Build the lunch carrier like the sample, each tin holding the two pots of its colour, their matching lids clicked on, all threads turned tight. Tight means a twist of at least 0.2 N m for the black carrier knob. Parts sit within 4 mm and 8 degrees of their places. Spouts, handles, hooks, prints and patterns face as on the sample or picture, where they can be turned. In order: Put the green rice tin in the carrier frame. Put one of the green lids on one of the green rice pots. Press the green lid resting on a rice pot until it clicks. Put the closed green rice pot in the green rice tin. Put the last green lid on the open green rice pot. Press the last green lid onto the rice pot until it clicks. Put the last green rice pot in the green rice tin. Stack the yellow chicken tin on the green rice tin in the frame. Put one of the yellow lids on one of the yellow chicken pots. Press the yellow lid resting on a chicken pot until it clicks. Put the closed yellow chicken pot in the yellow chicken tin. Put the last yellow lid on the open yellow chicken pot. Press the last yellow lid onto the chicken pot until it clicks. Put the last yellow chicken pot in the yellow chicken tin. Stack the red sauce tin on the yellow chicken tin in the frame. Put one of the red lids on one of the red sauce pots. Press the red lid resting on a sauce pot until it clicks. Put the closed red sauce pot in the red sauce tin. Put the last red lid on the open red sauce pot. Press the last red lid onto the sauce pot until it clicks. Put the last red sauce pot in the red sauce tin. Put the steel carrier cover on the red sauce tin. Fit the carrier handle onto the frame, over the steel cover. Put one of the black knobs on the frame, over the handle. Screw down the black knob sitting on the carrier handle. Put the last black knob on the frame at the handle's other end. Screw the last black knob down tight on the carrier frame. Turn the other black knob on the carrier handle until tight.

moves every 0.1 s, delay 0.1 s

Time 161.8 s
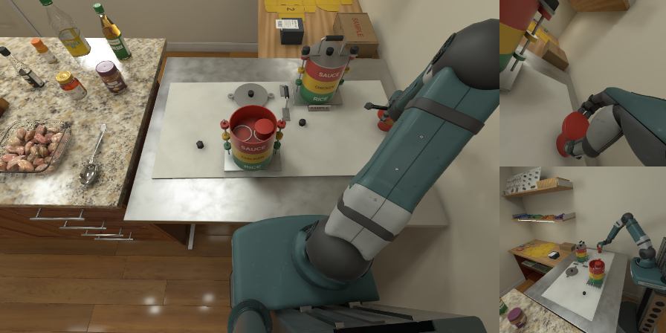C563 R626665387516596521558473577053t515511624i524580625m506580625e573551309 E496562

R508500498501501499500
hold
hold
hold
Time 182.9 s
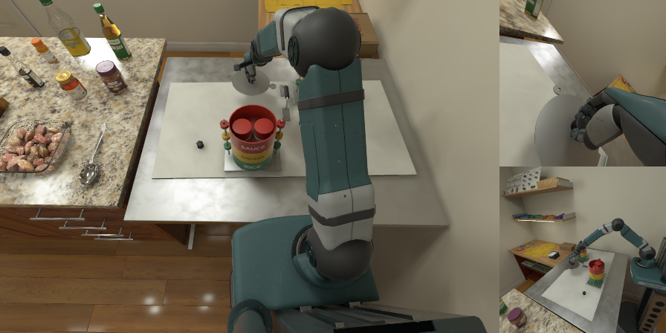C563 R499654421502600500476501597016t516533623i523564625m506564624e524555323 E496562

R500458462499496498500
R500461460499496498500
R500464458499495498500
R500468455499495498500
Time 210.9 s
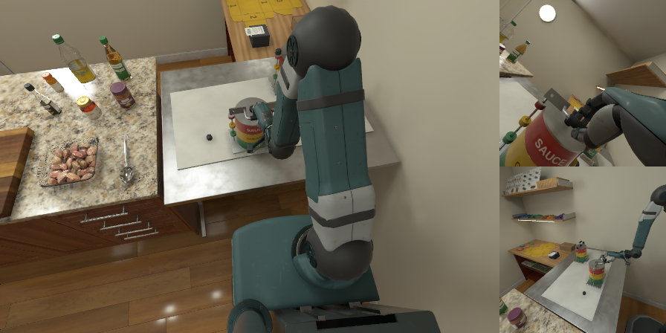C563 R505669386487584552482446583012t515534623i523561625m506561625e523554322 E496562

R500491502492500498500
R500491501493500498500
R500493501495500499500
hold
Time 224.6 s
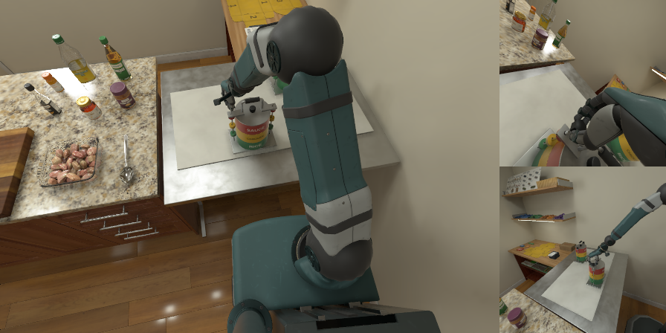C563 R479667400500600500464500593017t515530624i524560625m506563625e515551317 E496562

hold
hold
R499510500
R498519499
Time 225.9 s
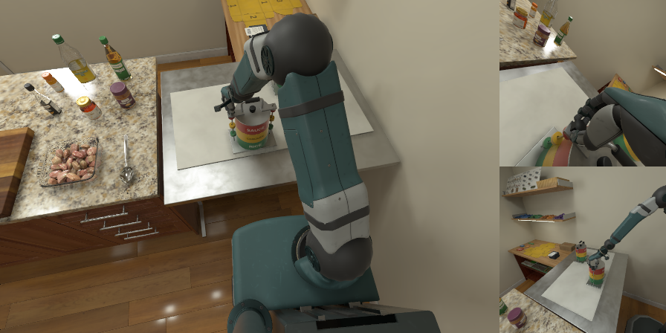C563 R478674400500600500463500593017t515530624i524560625m506563625e514555320 E496562

Rt500497500i500503500m500503500
R500500500500499499500t500496500i500506500m500505500
R499496500500493495500t500494500i500509500m500506500
R497492499501486490500t500499500i500505500m500502500
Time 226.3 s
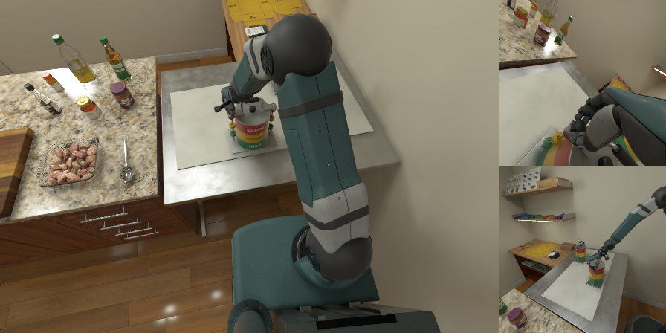C563 R478675400500600500463500593023t515526624i524563625m506566625e514555321 E496562

R494492497501475483500
R492495496501466478500
R492497495501460476500
R493499494501458476500
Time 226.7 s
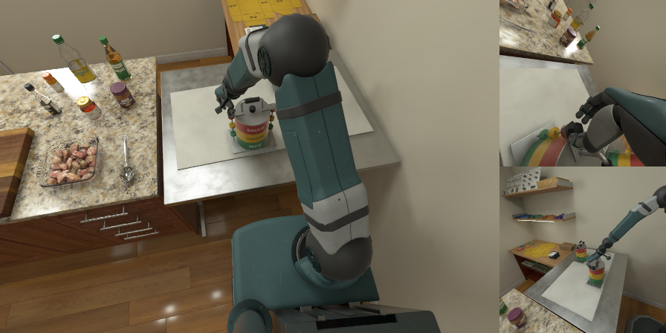C563 R477672399521598505436510576028t515525624i524568625m506568625e512555320 E496562

R495499493500457477500
R497500492500456478500
R499501492500456479500
R502501493499455480500
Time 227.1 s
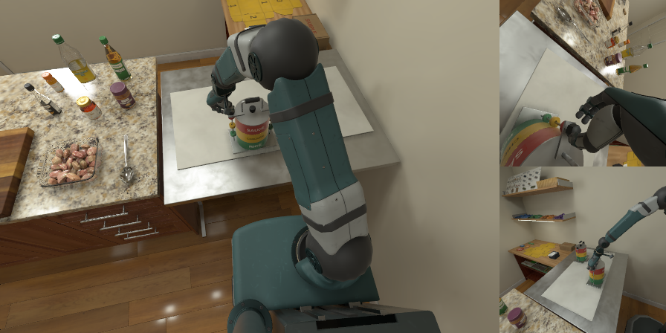C563 R476671397544586526411536528028t515525624i524568625m506568625e509556319 E496562

R503500493498455481500
R505500494498454482500
R506500495497454484500
R508500497496454485500
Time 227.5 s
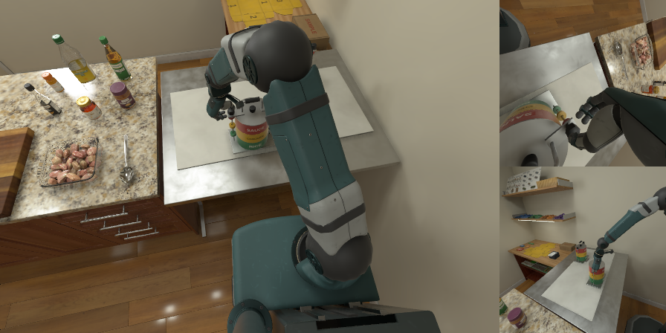C563 R477671395540575553425560472028t515525624i524568625m506568625e507556319 E496562

R508500500495454486500
R509500502494453488500
R508500504493453489500
R507501506493454491500
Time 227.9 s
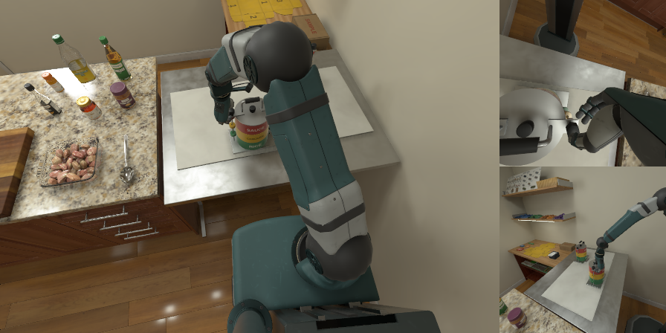C563 R479671395514573566471567432028t515525624i524568625m506568625e507557320 E496562

R505502506494462494500
R504502505495472496500
R502501503497484498500
hold
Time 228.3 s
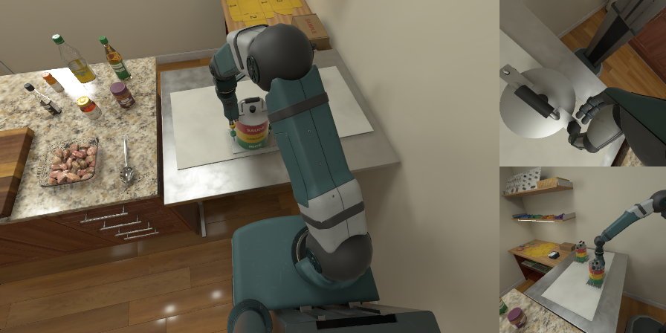C563 R480672397486579560517561423028t515525624i524568625m506568625e508560323 E496562

hold
hold
hold
R500502501t500506500i500490500m501495500
R499503502500503500500
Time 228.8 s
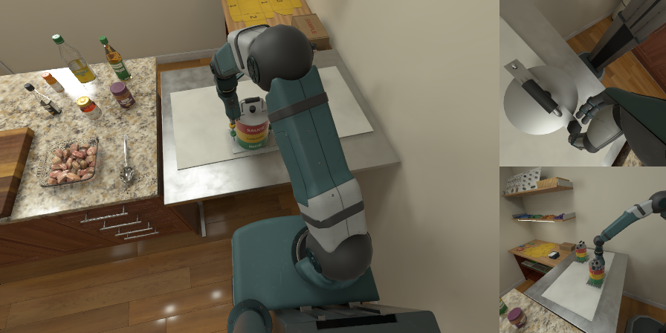C563 R480672397484580558522560423028t515525624i524568625m506568625e509560323 E496562

R496503502500521500500i500495500m500495500
R493501501500540500500t500504500m500495500
R491500501500550500500t500504500m500499500
R491500503500553500500t500502500i500499500m500499499
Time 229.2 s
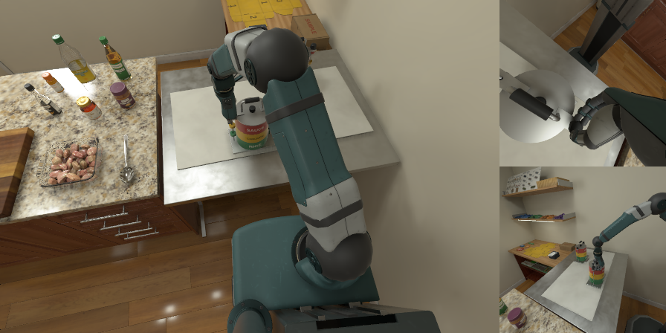C563 R479673398500580560500560420016t515531624i524561626m507564626e507563324 E496562

R492500505500555500500t500505498i499496499m499496498
R494500506500556500500
R494501507501556500500t500504499i499495499m500494499
R496500509501557500500
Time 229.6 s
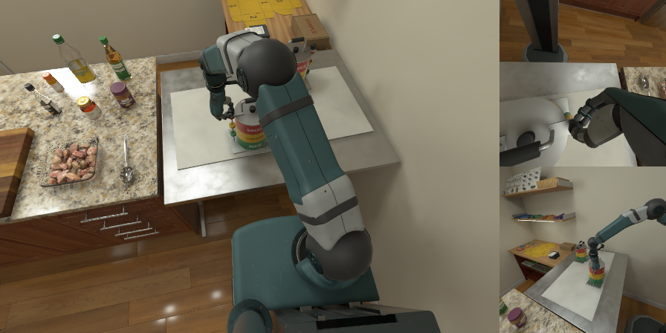C563 R478673398542580543445560442010t516536623i524561625m506564625e504569327 E496562

R499500510501558500500
R501500511501559500500
R504500510500559500500
R506500510500560500500
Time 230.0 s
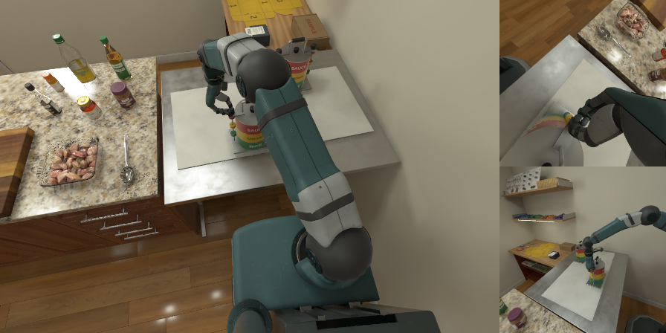C563 R477673400560580500420560500009t516537623i524560626m507563626e504576331 E496562

R508500508500560500500
R509500507501560500500
R510500505500560500500
R511500502500560500500
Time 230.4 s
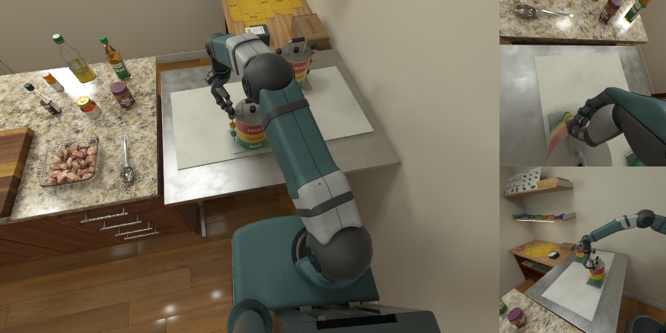C563 R478673401540580455447560559008t516538623i524560626m507563626e507580334 E496562

R512500500500560500500
R510500498500559500500
R510500496500559500500
R509500495500554500500i499497499m499497498
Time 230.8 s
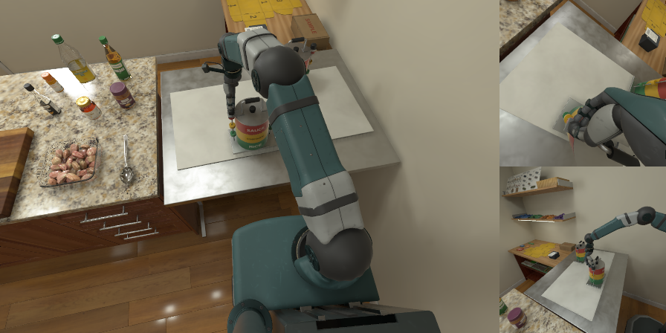C563 R479673402493580440509560580008t516538623i524560626m507563626e511576334 E496562

R507498496499535500500i500499500m500499500
R504496499499515500500t500499500i500501500m500501500
Rt500496500i500503500m500504500
Rt500494500i500505499m500506500
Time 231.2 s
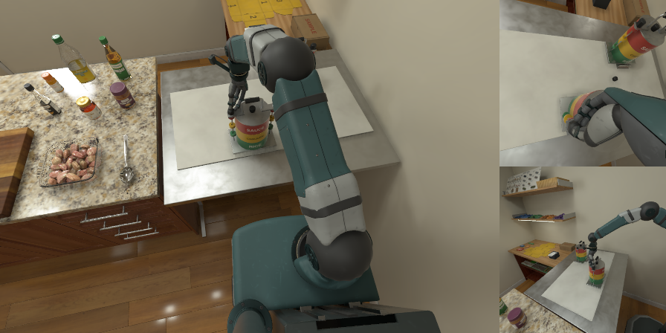C563 R481672402465580451547560565009t516538623i524561626m507563626e513571332 E496562

R501500500t500492501i500507500
Rt500493501i500505500m500502500
Rt500495501
Rt500497501
